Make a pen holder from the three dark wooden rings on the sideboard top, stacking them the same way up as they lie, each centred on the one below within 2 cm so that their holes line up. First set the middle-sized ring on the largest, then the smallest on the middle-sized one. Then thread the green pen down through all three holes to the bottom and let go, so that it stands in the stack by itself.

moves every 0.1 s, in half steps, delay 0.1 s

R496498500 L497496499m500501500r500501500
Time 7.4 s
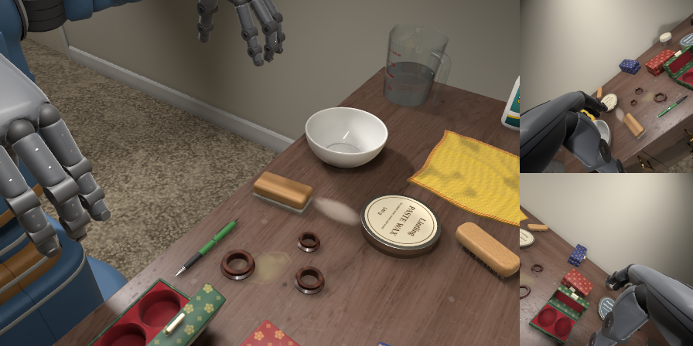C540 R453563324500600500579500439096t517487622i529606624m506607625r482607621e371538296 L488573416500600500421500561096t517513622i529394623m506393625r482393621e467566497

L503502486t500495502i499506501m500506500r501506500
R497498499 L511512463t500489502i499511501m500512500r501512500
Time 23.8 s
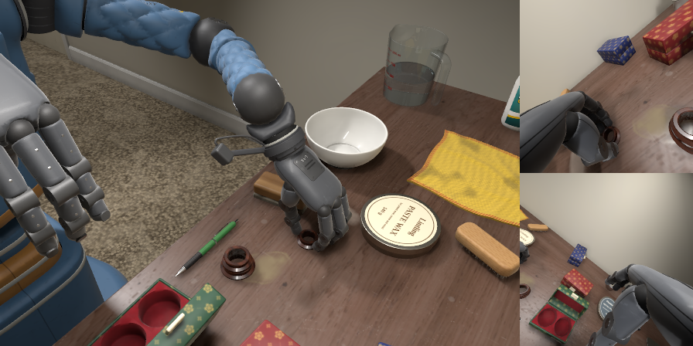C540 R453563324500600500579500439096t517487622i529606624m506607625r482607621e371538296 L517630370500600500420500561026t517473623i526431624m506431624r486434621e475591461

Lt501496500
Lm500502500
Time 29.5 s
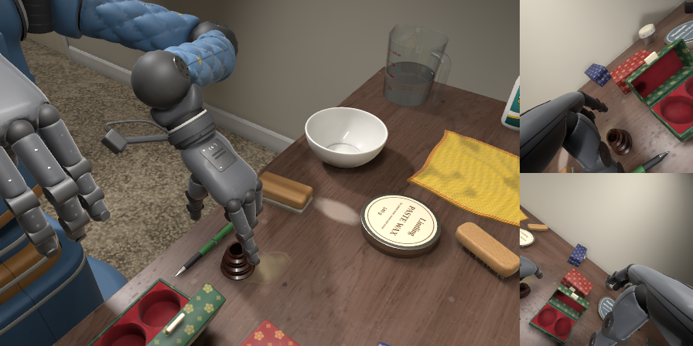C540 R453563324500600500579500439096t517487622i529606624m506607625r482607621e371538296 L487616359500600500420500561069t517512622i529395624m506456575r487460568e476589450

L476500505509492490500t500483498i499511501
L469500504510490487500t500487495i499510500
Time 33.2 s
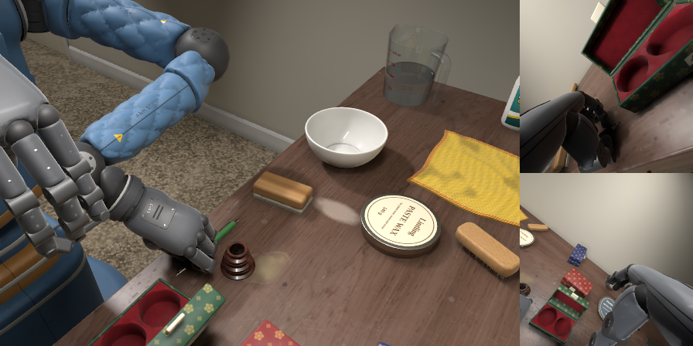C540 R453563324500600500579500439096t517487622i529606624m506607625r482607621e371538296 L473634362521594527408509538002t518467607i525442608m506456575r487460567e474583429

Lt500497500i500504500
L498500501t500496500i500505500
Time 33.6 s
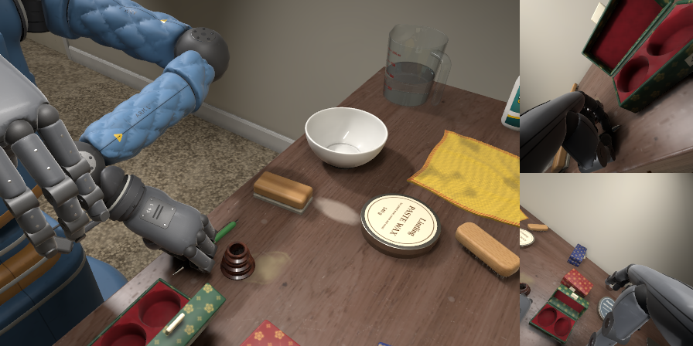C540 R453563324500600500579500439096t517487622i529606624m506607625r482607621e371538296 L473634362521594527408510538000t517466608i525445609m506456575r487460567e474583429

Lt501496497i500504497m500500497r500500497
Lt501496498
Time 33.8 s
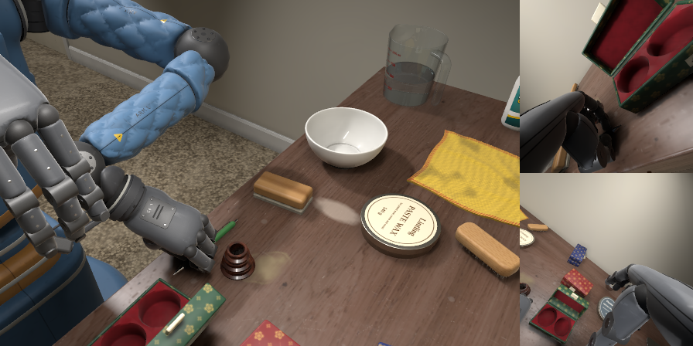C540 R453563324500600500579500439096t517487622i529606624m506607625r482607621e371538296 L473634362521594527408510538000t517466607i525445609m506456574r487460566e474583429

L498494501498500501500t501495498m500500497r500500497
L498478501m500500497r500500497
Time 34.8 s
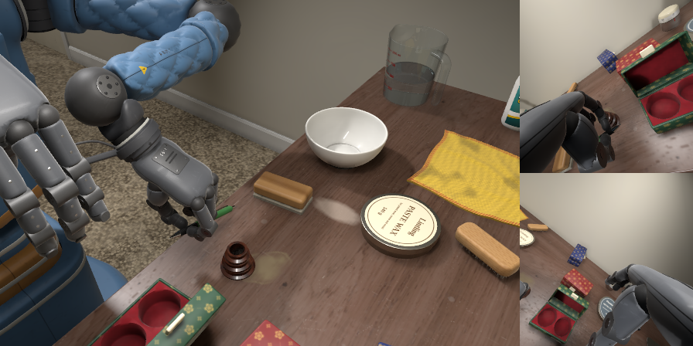C540 R453563324500600500579500439096t517487622i529606624m506607625r482607621e371538296 L474615362500600497406501535000t517466607i525445609m506456568r487458561e479575447

L510454498470498521500
L512458497471498520500
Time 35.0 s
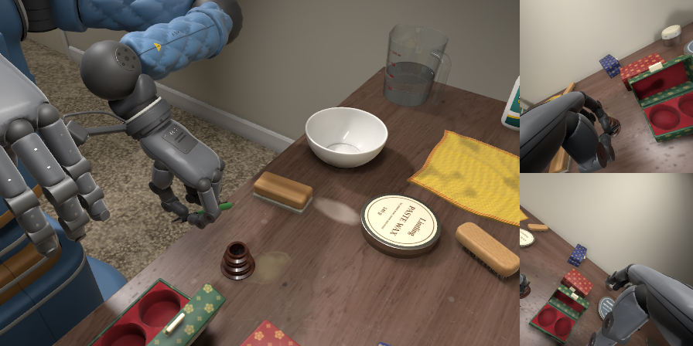C540 R453563324500600500579500439096t517487622i529606624m506607625r482607621e371538296 L475610361492599486406498535000t517466607i525445609m506456568r487458561e479575452

L512462497471500520500
L514466497470500521500
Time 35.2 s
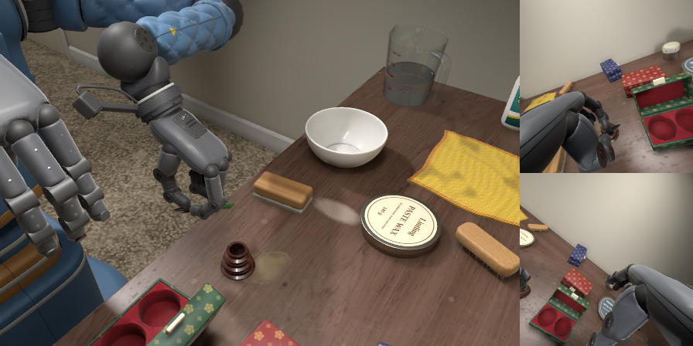C540 R453563324500600500579500439096t517487622i529606624m506607625r482607621e371538296 L476605360485596475406494535000t517466607i525445609m506456568r487458561e479576457

L514472499470498521500
L514476499470498521500
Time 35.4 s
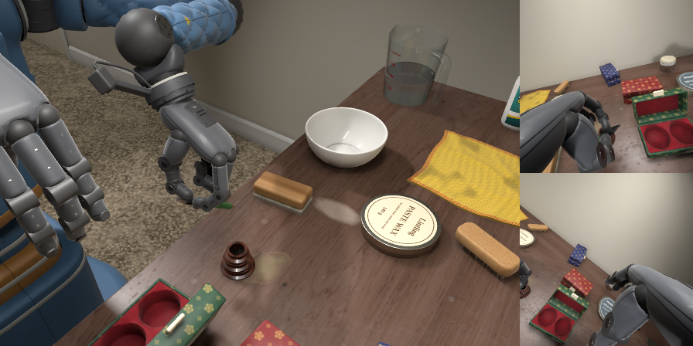C540 R453563324500600500579500439096t517487622i529606624m506607625r482607621e371538296 L478602359477591464407490536000t517466607i525445609m506456568r487458561e478577462

L515478500470498521500
L517480500470498521500
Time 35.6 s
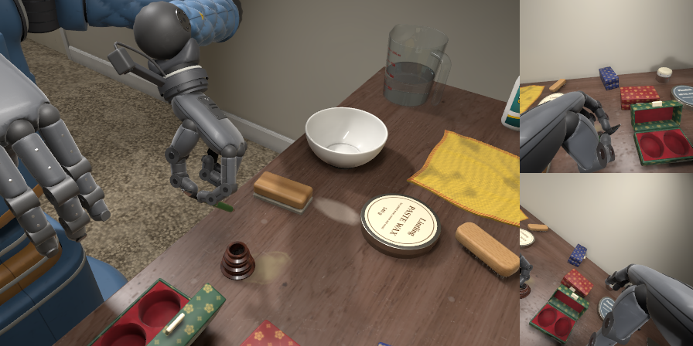C540 R453563324500600500579500439096t517487622i529606624m506607625r482607621e371538296 L480599359470584454408487536000t517466607i525445609m506456568r487458561e477579467

L518482501470498521500
L516486502471500520500
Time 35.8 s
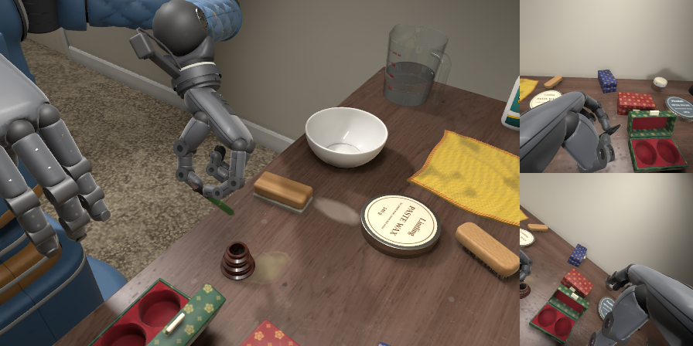C540 R453563324500600500579500439096t517487622i529606624m506607625r482607621e371538296 L482597359464575445409484537000t517466607i525445609m506456568r487458561e476581471

L516488502471500520500
L516490502470498521500
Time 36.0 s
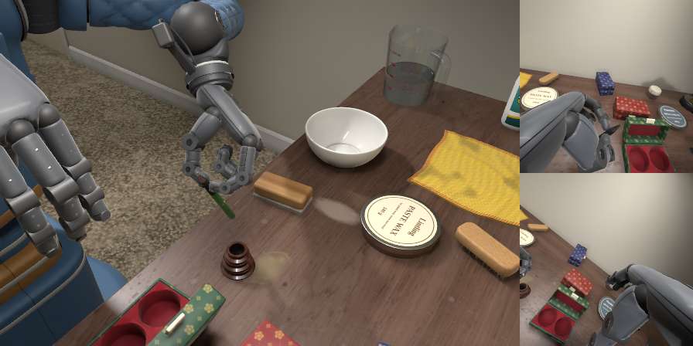C540 R453563324500600500579500439096t517487622i529606624m506607625r482607621e371538296 L483596359459566437410481539000t517466607i525445609m506456568r487458561e475583475

L519492503470498521500
L519496505470498521500
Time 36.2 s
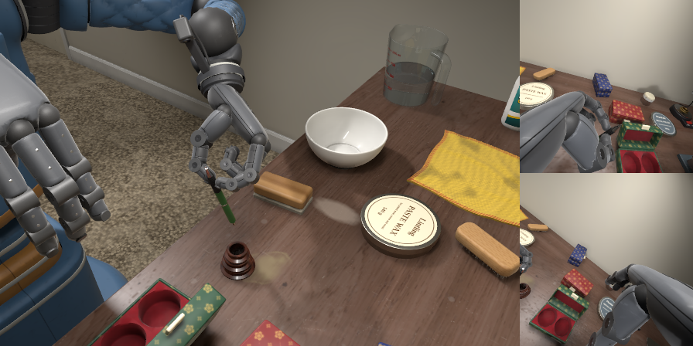C540 R453563324500600500579500439096t517487622i529606624m506607625r482607621e371538296 L485595359454554430411478541000t517466607i525445609m506456568r487458561e473585479

L517500504470498521500
L515504505471498520500
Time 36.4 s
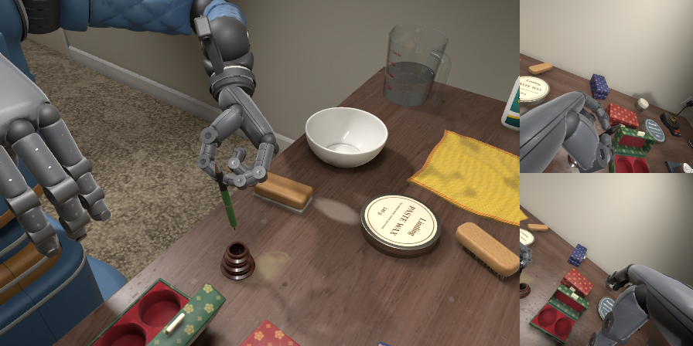C540 R453563324500600500579500439096t517487622i529606624m506607625r482607621e371538296 L488594359451542424413476543000t517466607i525445609m506456568r487458561e472587481

L515510505476500516500
L511514506481500512500
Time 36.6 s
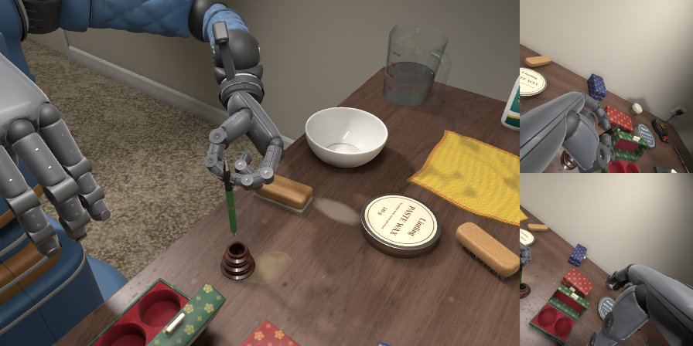C540 R453563324500600500579500439096t517487622i529606624m506607625r482607621e371538296 L490595359449530420414474545000t517466607i525445609m506456568r487458561e470590483

L505514507488498507500
L499506503
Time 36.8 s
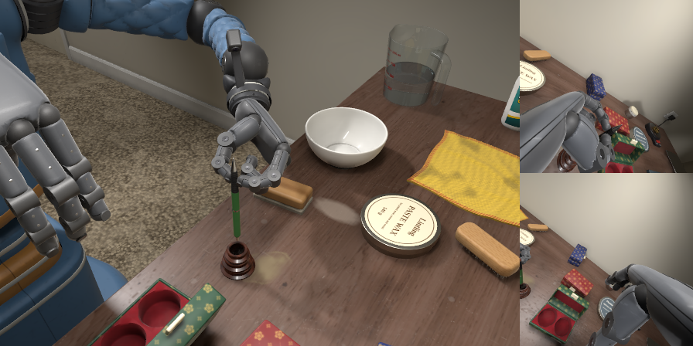C540 R453563324500600500579500439096t517487622i529606624m506607625r482607621e371538296 L491596360448523418415474546000t517466607i525445609m506456568r487458561e469592484

L497498499498500501500
L497496499
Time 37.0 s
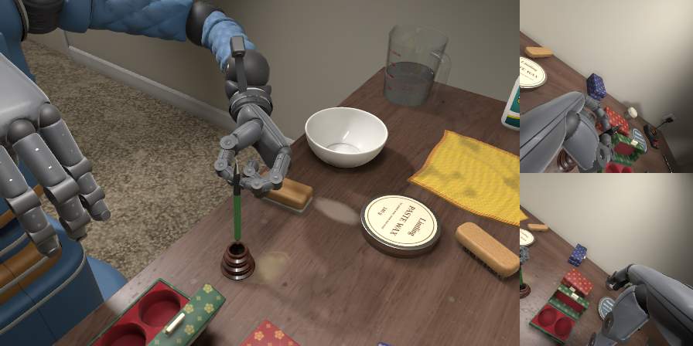C540 R453563324500600500579500439096t517487622i529606624m506607625r482607621e371538296 L491597360448522417415474546000t517466607i525445609m506456568r487458561e469592484

hold
hold
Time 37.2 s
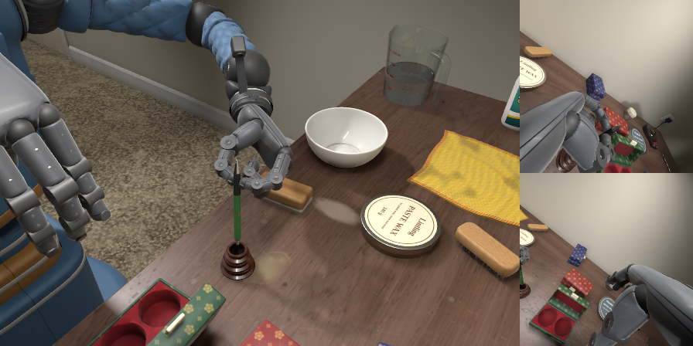C540 R453563324500600500579500439096t517487622i529606624m506607625r482607621e371538296 L491597360448521417415474547000t517466607i525445609m506456568r487458561e469592484

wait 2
L496496500
L495496498
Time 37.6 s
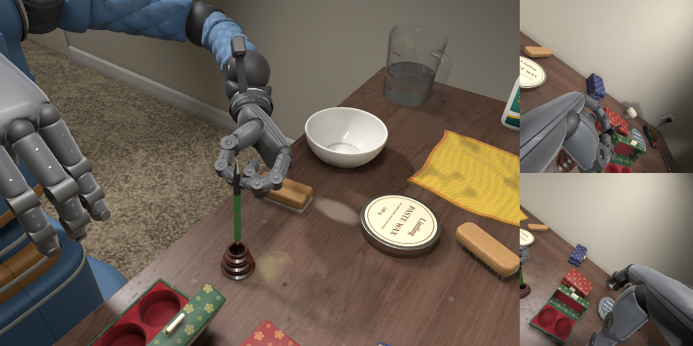C540 R453563324500600500579500439096t517487622i529606624m506607625r482607621e371538296 L491597360448521417415474547000t517466607i525445609m506456568r487458561e469592484

hold
L496496500
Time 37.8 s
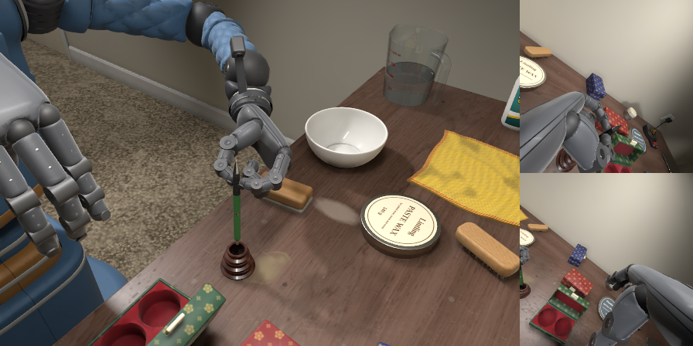C540 R453563324500600500579500439096t517487622i529606624m506607625r482607621e371538296 L491597360448521417415474547000t517466607i525445609m506456568r487458561e469592484

hold
hold
L497502499t501498500i500503498m500500501
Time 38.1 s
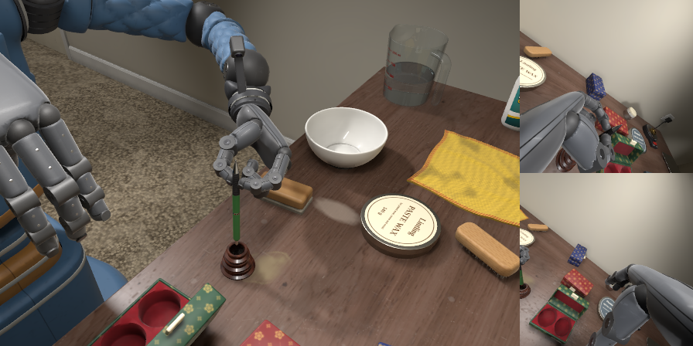C540 R453563324500600500579500439096t517487622i529606624m506607625r482607621e371538296 L491597360448521417415474547000t517466607i525445609m506456568r487458561e469592484

L499510496503500501500
L499516496
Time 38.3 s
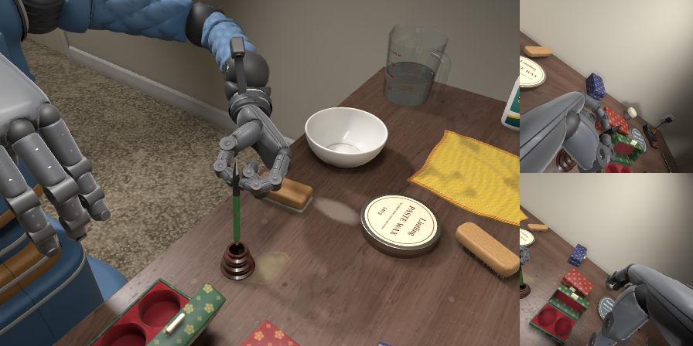C540 R453563324500600500579500439096t517487622i529606624m506607625r482607621e371538296 L491598360448522418416473546000t517466608i525445609m506456568r487458561e469592484

L497518499500500500500
L496520500e499504496
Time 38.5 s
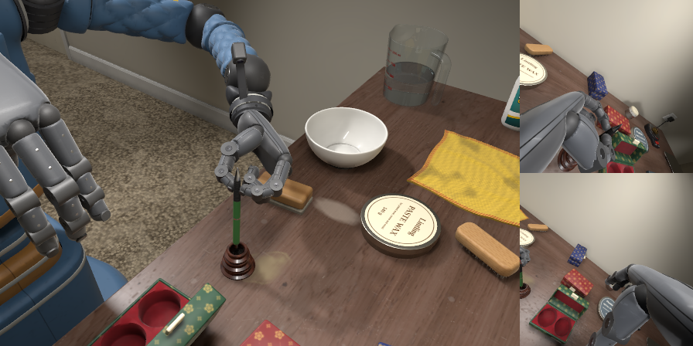C540 R453563324500600500579500439096t517487622i529606624m506607625r482607621e371538296 L491600360448522418416473546000t517466608i525445609m506456569r487458561e469593484

L496518500
L498510501
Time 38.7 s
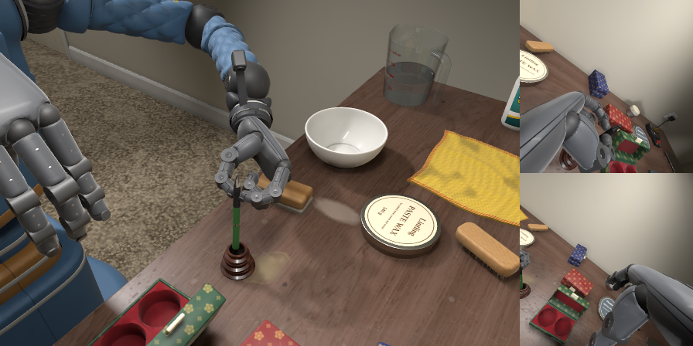C540 R453563324500600500579500439096t517487622i529606624m506607625r482607621e371538296 L491602360448521417416473546000t517466608i525445609m506456569r487458561e469593484

hold
hold
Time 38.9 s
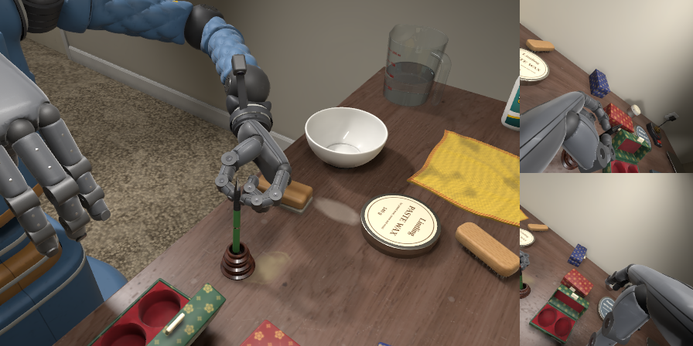C540 R453563324500600500579500439096t517487622i529606624m506607625r482607621e371538296 L491604360448522418416473546000t517466608i525445609m506456569r487458561e468593484

hold
L496504500499500496500
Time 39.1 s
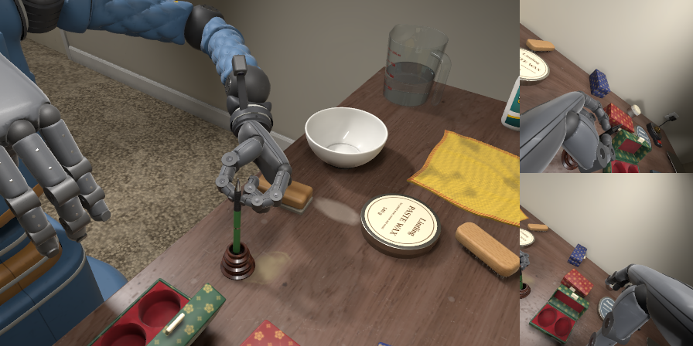C540 R453563324500600500579500439096t517487622i529606624m506607625r482607621e371538296 L491604360448522418416473546000t517466608i525445609m506456569r487458561e468593484

L496514500497500493500
L497518499
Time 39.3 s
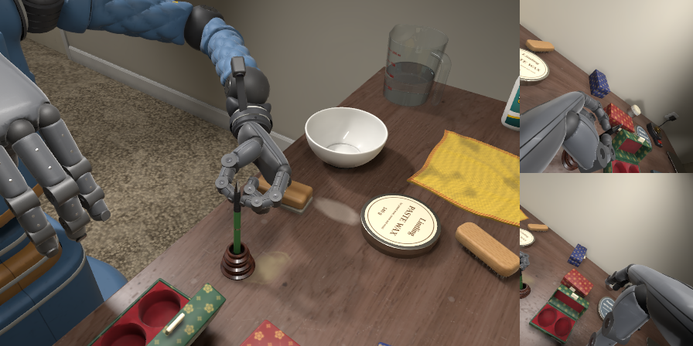C540 R453563324500600500579500439096t517487622i529606624m506607625r482607621e371538296 L491605360448522417415476547000t517466608i525445609m506456569r487458561e468594484

L498518501499502498500
L499510503
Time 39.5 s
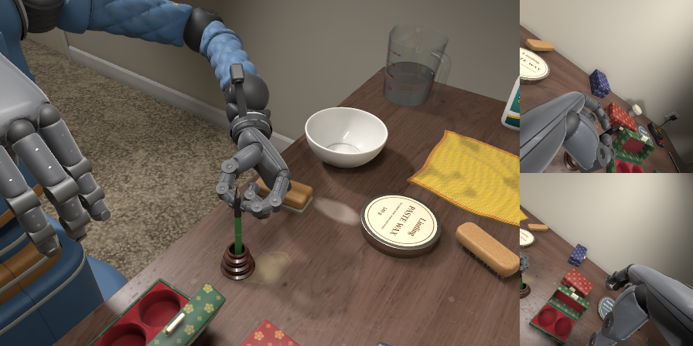C540 R453563324500600500579500439096t517487622i529606624m506607625r482607621e371538296 L491607359448522417415476547000t517466608i525445609m506456569r487458561e468595484

L499504503
L499500503
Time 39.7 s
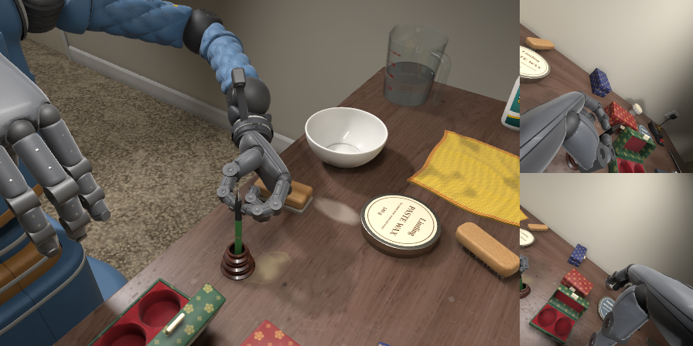C540 R453563324500600500579500439096t517487622i529606624m506607625r482607621e371538296 L491608360448522418415477548000t517466608i525445609m506456569r487458561e467596484

L498500501
hold
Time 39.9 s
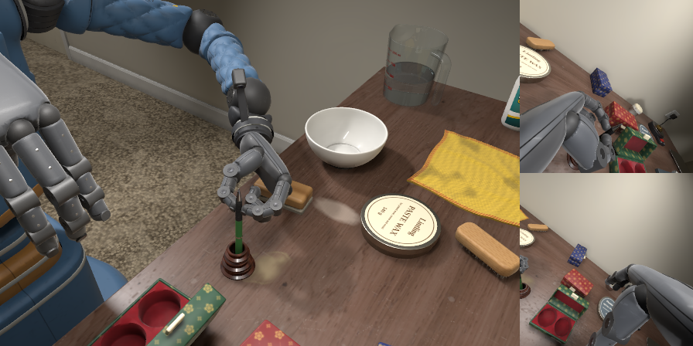C540 R453563324500600500579500439096t517487622i529606624m506607625r482607621e371538296 L492609360448522418415477548000t517466608i525445609m506456569r487458561e467596484

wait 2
Lt500499499i500502499
Lt501500500i500501500
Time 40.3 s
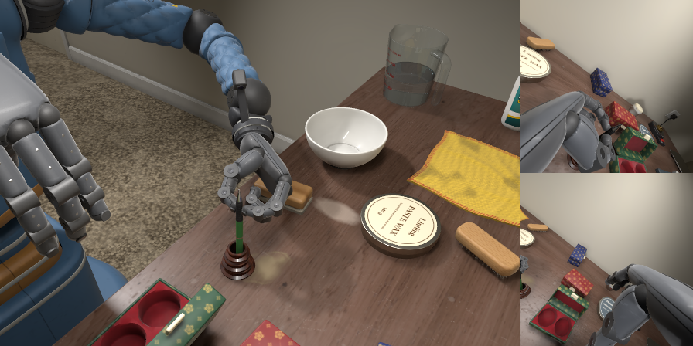C540 R453563324500600500579500439096t517487622i529606624m506607625r482607621e371538296 L492609360448522418415476548000t517466608i525445609m506456569r487458561e467596484

Lt500501500i500499500
Lt500502500i500498500
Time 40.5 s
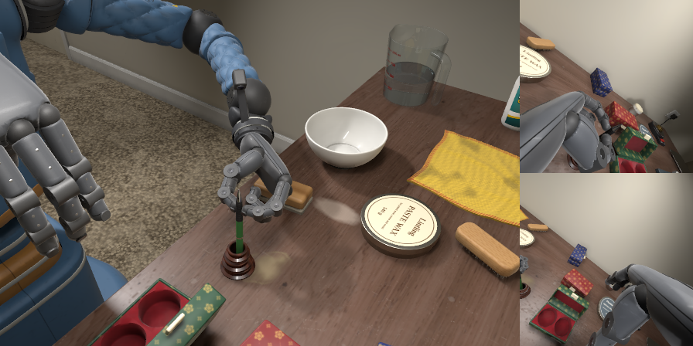C540 R453563324500600500579500439096t517487622i529606624m506607625r482607621e371538296 L492609360448522418415476548000t518466608i525445609m506456569r487458561e467596484

Lt500503500i500497500
Lt500503500i500496500
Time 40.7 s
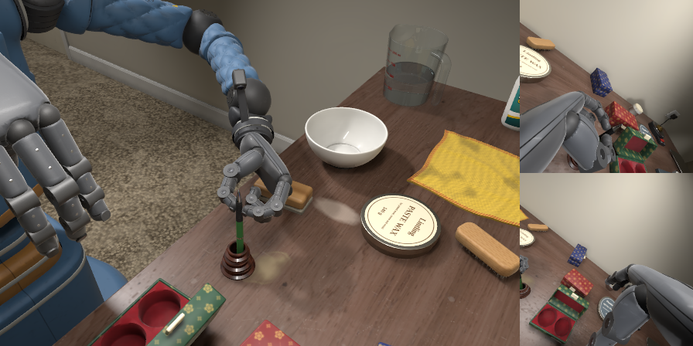C540 R453563324500600500579500439096t517487622i529606624m506607625r482607621e371538296 L492609360448522418415477548001t518467608i525444609m506456569r487458561e467596484

Lt500508500i501490500m500500503r500501503
Lt500509499i501488500m500500505r500501504
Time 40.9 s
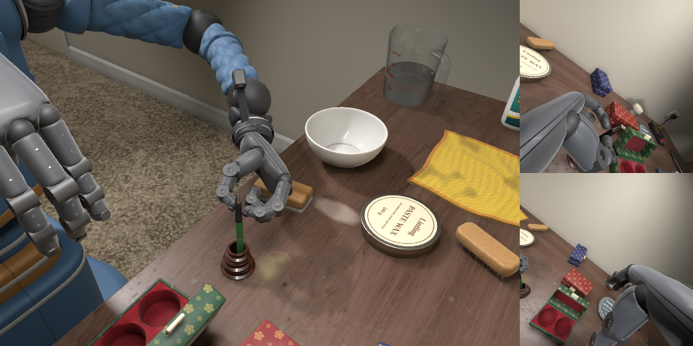C540 R453563324500600500579500439096t517487622i529606624m506607625r482607621e371538296 L492609360448522418415477548004t518469608i525441609m506456569r487458561e467596484

Lt500507500i501490500r500501504
Lm500500503r500501503
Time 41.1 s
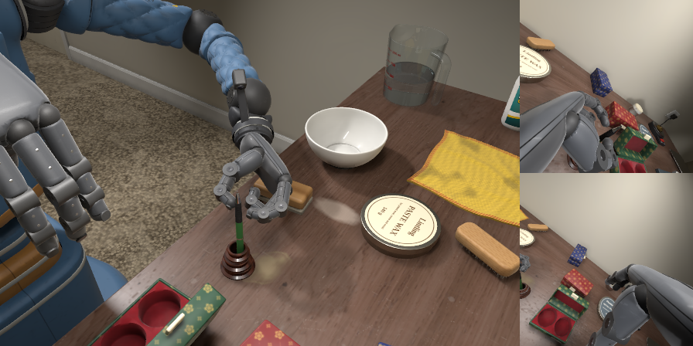C540 R453563324500600500579500439096t517487622i529606624m506607625r482607621e371538296 L492609360448522418415477548012t518474608i526435609m506456571r487459563e467596484

Lm500500502
Lr500500501
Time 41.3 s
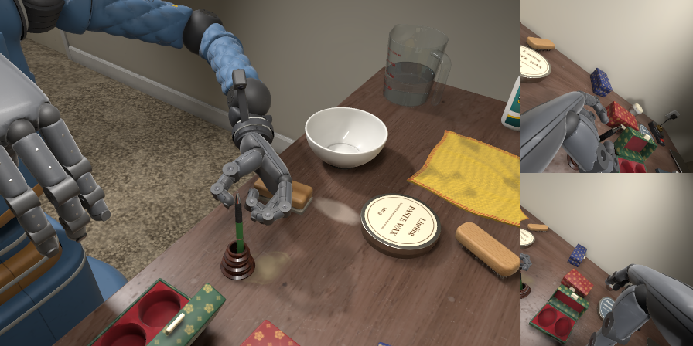C540 R453563324500600500579500439096t517487622i529606624m506607625r482607621e371538296 L492609360448522418415477548017t517477608i526430609m506456574r487460566e467596484

hold
hold
L496492512t500506500i501495500
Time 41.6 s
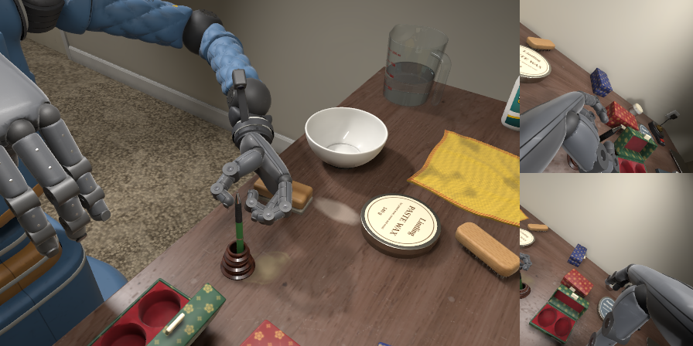C540 R453563324500600500579500439096t517487622i529606624m506607625r482607621e371538296 L492609360448522418415477548018t517477608i526430609m506456575r487460566e467596484

L497486525t500510503i501489504
L499482535t500512507i501490507
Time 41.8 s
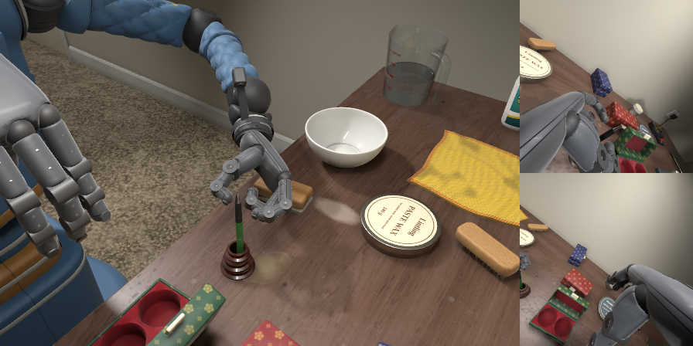C540 R453563324500600500579500439096t517487622i529606624m506607625r482607621e371538296 L492608363448522418415477547025t517482608i527425610m506456575r487460566e467595487

L497480542500500500500i501493506
L499474552i500495504
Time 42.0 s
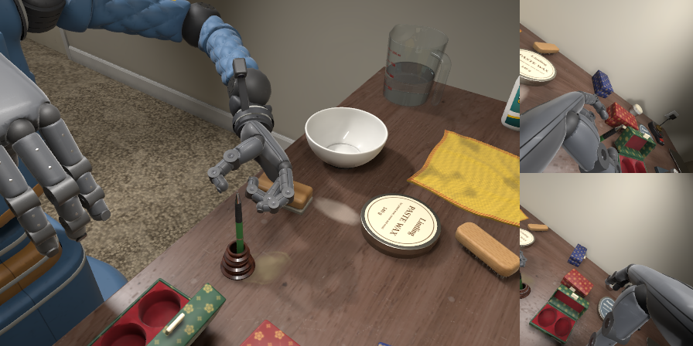C540 R453563324500600500579500439096t517487622i529606624m506607625r482607621e371538296 L492606367448522418415476547035t517489614i527419615m506456575r487460566e465593491

L500468558t499503502
L500466560t500502501
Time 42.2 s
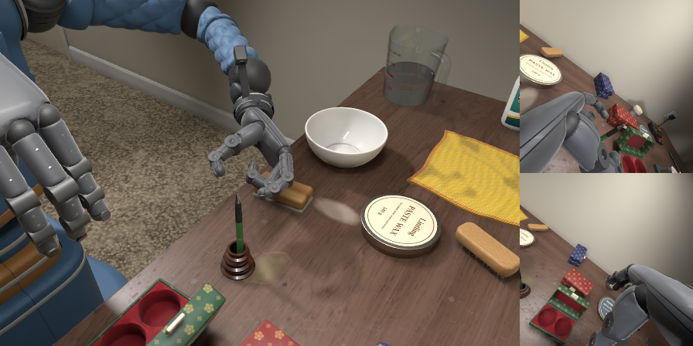C540 R453563324500600500579500439096t517487622i529606624m506607625r482607621e371538296 L492603374448522417415476547038t517491615i527416617m506456575r487460566e463589496

L499464556
L498466550
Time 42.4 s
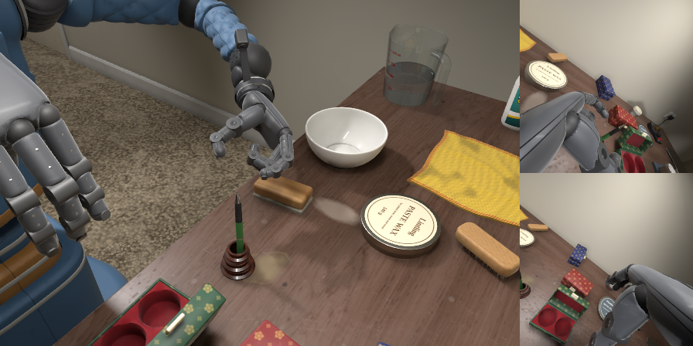C540 R453563324500600500579500439096t517487622i529606624m506607625r482607621e371538296 L492599380448522417415477547039t517492615i527416617m506456575r487460566e461585501

L499470541
L498482522
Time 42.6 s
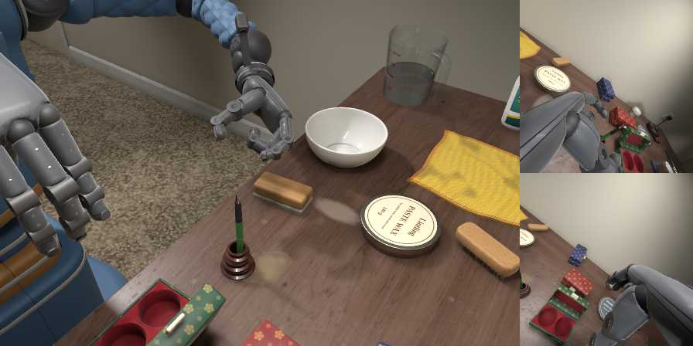C540 R453563324500600500579500439096t517487622i529606624m506607625r482607621e371538296 L492596385448522417415477547039t517492616i527416617m506456575r487460566e459582505

hold
hold
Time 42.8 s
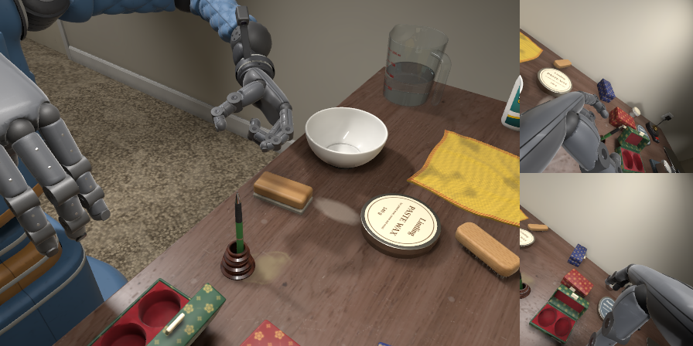C540 R453563324500600500579500439096t517487622i529606624m506607625r482607621e371538296 L492596386448522418415476547039t517492616i527416617m506456575r487460566e459581506

hold
L496496501
hold
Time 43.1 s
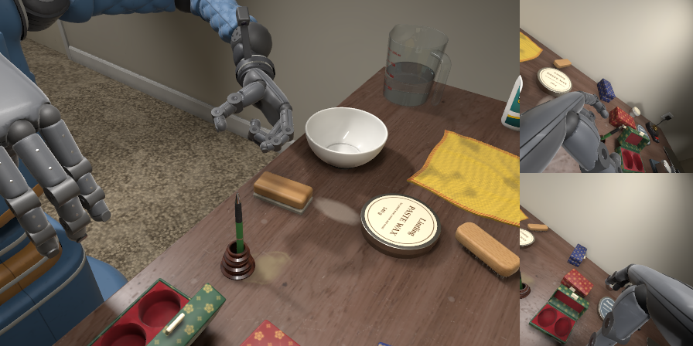C540 R453563324500600500579500439096t517487622i529606624m506607625r482607621e371538296 L492596386448522418415476548039t517492616i527416617m506456575r487460566e459581506

hold
hold
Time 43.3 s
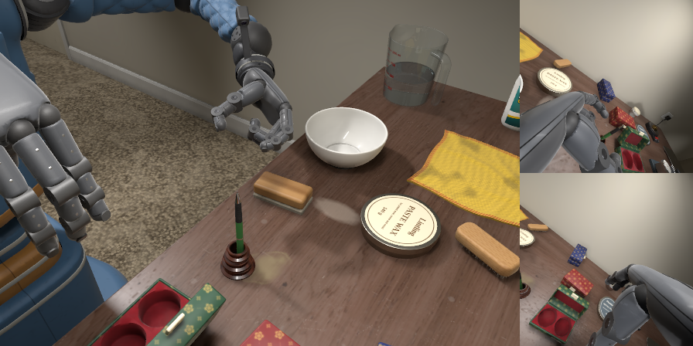C540 R453563324500600500579500439096t517487622i529606624m506607625r482607621e371538296 L492596386448522418415476548039t517492616i527416617m506456575r487460566e459581506

hold
hold
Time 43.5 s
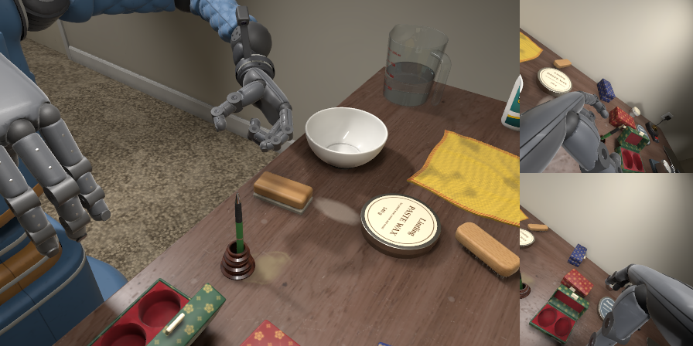C540 R453563324500600500579500439096t517487622i529606624m506607625r482607621e371538296 L492596386448522418415476548039t517492616i527416617m506456575r487460566e459581506

hold
hold
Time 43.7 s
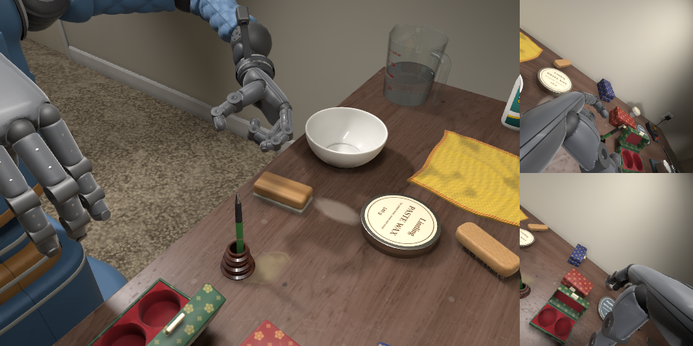C540 R453563324500600500579500439096t517487622i529606624m506607625r482607621e371538296 L492596386448522418415476548039t517492616i527416617m506456575r487460566e459581506

hold
hold
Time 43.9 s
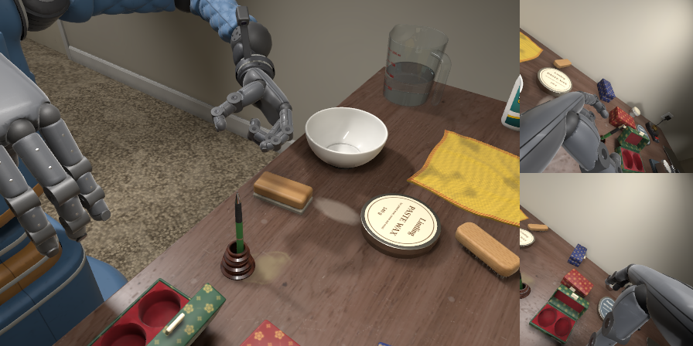C540 R453563324500600500579500439096t517487622i529606624m506607625r482607621e371538296 L492596386448522418415476548039t517492616i527416617m506456575r487460566e459581506

done
